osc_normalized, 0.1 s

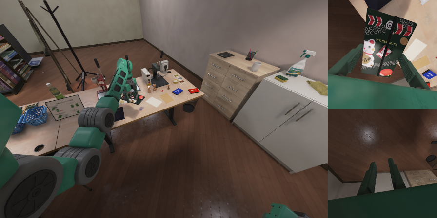R 542 -111 251, 20 4 -98, -21 98 0, 30. L 332 762 226, 0 0 -100, 79 62 0, 94. Base. Head 62 46. Camera 239 71 766, 33 62 -72, 88 -47 0

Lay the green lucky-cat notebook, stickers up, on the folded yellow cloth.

[0.000, 0.000, 0.000, 0.000, 0.000, 0.000, 0.42, 0.000, 0.000, 0.000, 0.000, 0.000, 0.000, -0.63, 0.028, -0.013, -0.009, 0.000, 0.000]
